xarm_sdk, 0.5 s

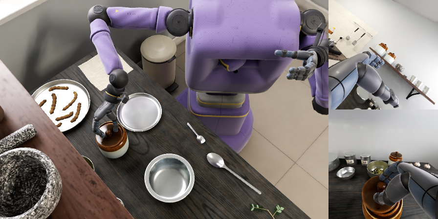R 516 -509 152, 51 24 -82, 42 -91 0, 36, tips 17 15 106, 26 66 107, 7 66 107. L 460 42 502, 9 -99 9, -95 -11 -28, 83, tips 17 11 104, 26 -92 107, 7 -92 107. Camera 1010 -272 1155, -51 -3 -86, -4 100 -1
right.set_servo_cartesian([515.7, -508.7, 151.6, -180.0, -34.5, 24.5])
right.set_gripper_position(370)
right.move_thumb(16.9, 14.8, 105.7)
right.move_index(26.3, 66.3, 106.5)
right.move_middle(7.2, 66.4, 106.5)
left.set_servo_cartesian([459.7, 41.5, 502.3, -73.1, -72.8, 169.2])
left.set_gripper_position(850)
left.move_thumb(16.7, 10.8, 104.2)
left.move_index(26.3, -91.7, 106.6)
left.move_middle(7.2, -91.7, 106.6)

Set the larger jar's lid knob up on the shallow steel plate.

right.set_servo_cartesian([515.7, -508.5, 150.8, -179.8, -34.5, 24.5])
right.set_gripper_position(207)
right.move_thumb(17.0, 22.4, 105.8)
right.move_index(26.3, 57.2, 106.5)
right.move_middle(7.2, 57.2, 106.5)
left.set_servo_cartesian([459.7, 41.4, 502.3, -73.0, -72.7, 169.0])
